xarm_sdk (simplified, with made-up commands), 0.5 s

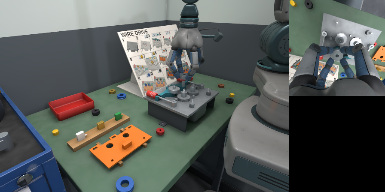R 374 -67 139, 0 -1 -100, 62 79 -1, 34, tips 0 -27 157, 27 0 157, 0 27 157, -26 0 157. Base. Camera 133 524 364, 52 -72 -45, -82 -58 -1
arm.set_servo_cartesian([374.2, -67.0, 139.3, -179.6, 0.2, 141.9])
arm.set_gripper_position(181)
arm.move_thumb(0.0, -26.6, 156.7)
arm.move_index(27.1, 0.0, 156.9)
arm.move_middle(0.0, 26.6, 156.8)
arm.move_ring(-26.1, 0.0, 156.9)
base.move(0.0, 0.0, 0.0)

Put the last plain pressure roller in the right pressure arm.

arm.set_servo_cartesian([374.2, -63.6, 137.8, -179.8, -0.1, 142.0])
arm.set_gripper_position(103)
arm.move_thumb(0.0, -17.3, 152.7)
arm.move_index(11.1, -1.0, 149.9)
arm.move_middle(1.0, 11.6, 149.8)
arm.move_ring(-11.0, -1.0, 149.9)
